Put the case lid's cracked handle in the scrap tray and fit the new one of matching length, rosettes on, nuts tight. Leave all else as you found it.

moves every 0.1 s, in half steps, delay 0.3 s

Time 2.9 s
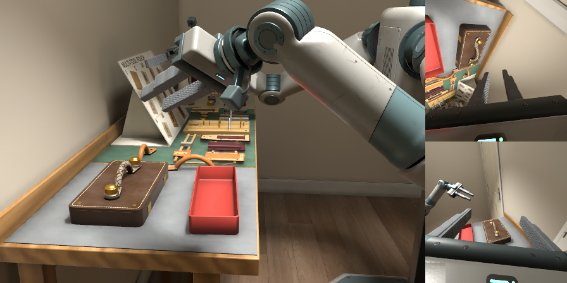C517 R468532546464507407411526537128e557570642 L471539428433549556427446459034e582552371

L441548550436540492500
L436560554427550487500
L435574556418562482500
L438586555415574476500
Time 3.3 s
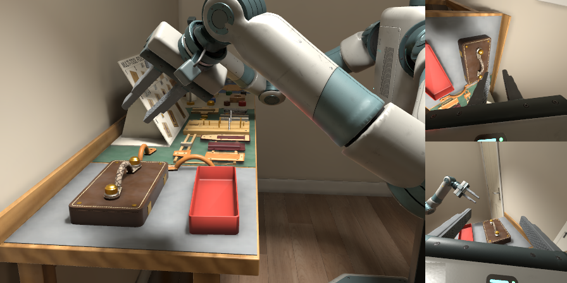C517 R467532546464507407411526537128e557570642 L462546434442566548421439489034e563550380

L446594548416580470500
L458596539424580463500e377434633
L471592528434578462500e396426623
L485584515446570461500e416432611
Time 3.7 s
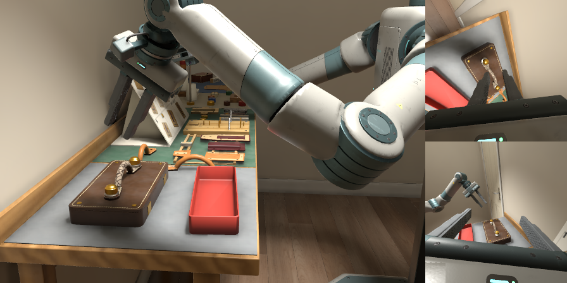C517 R467532546464507407411526537128e557570642 L452556441460585534420449532034e546545392

L494572506457560465500e436442595
L500548500472540476500e458462568
hold
hold
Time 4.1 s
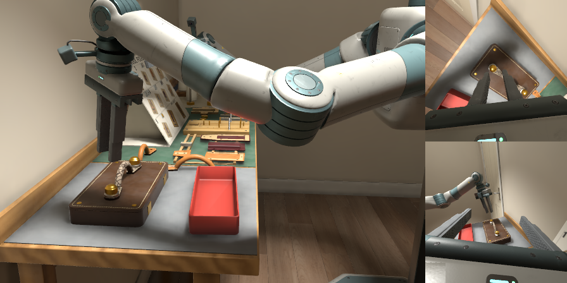C517 R467532547464507407411526536128e557570642 L446571447488599511437484576034e529535411

hold
hold
hold
hold
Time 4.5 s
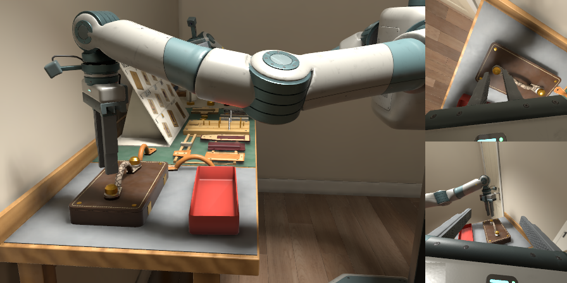C517 R467532547464507407411526536128e557570643 L446577447500600500450500587034e524530418

hold
L504496500
L506496501
hold
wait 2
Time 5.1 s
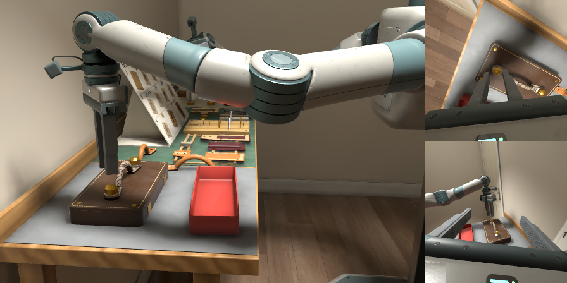C517 R468532547464507407411526536128e557570643 L446577447500600500450500587034e524530418

L502500501500504500500
L503512504500516500500
L503526506500530500500
L505544507500542500500
L503556506500550500500
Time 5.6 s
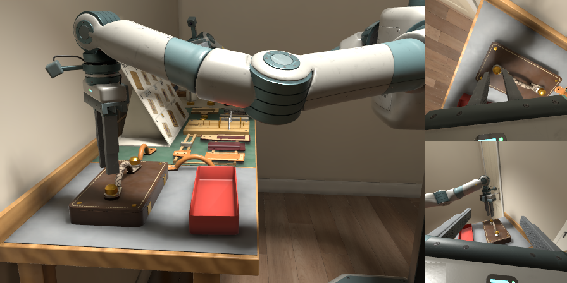C517 R468532547464507407411526536128e557570643 L446577447500600500451500587034e525530418

L503556504500552500500
L504546502500550500500
L504528502500536500500
hold
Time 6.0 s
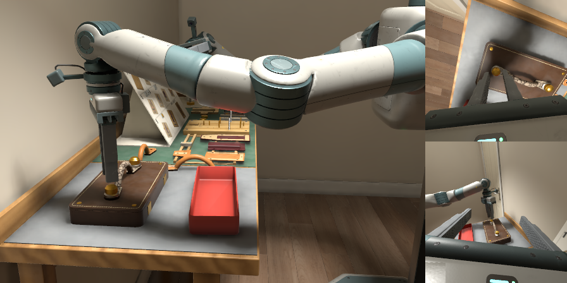C517 R468532547464507407411526536128e557570643 L447583448500600500467500594034e525532418

L502504501
L502500501500504500466
hold
hold
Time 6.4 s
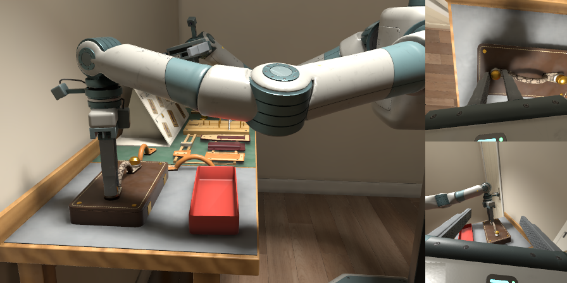C517 R468532547464507407411526536128e557570643 L447589448500600500489500599034e525535418

hold
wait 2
L504496502500456500500
L504496502500412500500
L504496502499376502500
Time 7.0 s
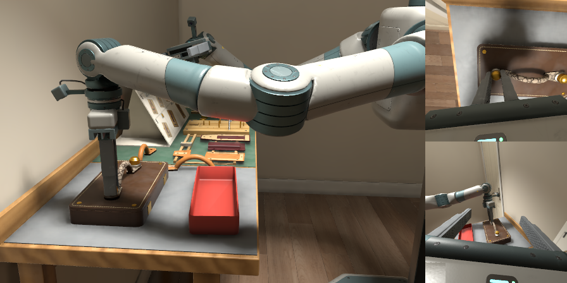C517 R468532547464507407411526536128e557570642 L447589448501600500490500600023e525535418

L502496501499360502500
L502496501500354500500
L502496501500352500500
L504496502500352500500e493516517
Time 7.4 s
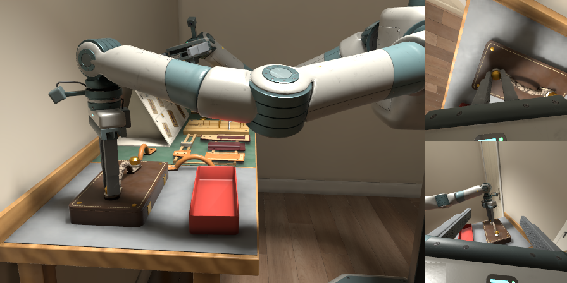C517 R467532547464507407411526536128e557570643 L447589448500600500442500581023e525536418

L504496502500352500500
L504496500500352500500
L504496500500352500500
L504496500500352500500
